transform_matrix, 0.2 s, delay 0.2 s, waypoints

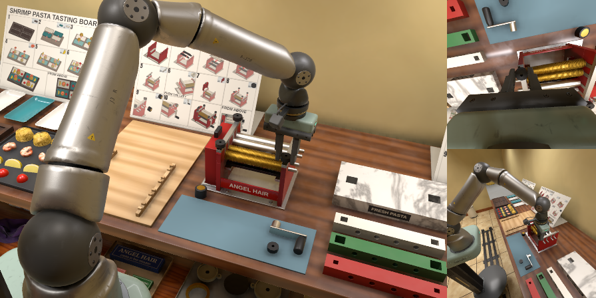R 544 -231 160, -1 0 -100, 8 100 0, 26. Base. Camera -286 -372 777, 76 28 -59, 35 -94 2
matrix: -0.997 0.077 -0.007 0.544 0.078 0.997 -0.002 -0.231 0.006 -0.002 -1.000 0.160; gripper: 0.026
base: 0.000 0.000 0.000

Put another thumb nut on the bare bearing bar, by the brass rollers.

matrix: -0.912 -0.410 -0.001 0.544 -0.410 0.912 -0.005 -0.230 0.003 -0.005 -1.000 0.161; gripper: 0.038
base: 0.000 0.001 0.000
